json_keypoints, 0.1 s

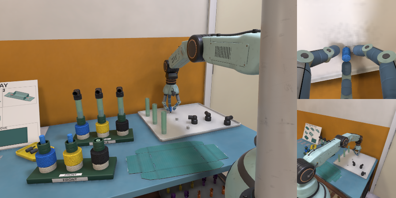R 672 -216 40, 4 -1 -100, 86 51 3, 27, tips 0 -21 146, 19 11 146, -18 11 146. Base. Camera -154 449 406, 82 -50 -28, -53 -85 -3
{"arm": {"points": [666.9, -214.8, 160.0, 651.8, -228.2, 39.5, 692.0, -204.5, 40.8], "thumb": [0.0, -21.5, 146.1], "index": [18.5, 10.8, 146.3], "middle": [-18.3, 10.7, 146.2]}, "base": [0.0, 0.0, 0.000]}

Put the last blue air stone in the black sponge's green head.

{"arm": {"points": [667.0, -214.8, 158.0, 651.6, -228.4, 37.4, 692.5, -204.2, 38.8], "thumb": [0.0, -21.9, 146.2], "index": [19.1, 10.9, 146.4], "middle": [-18.9, 11.0, 146.3]}, "base": [0.0, -0.1, 0.000]}
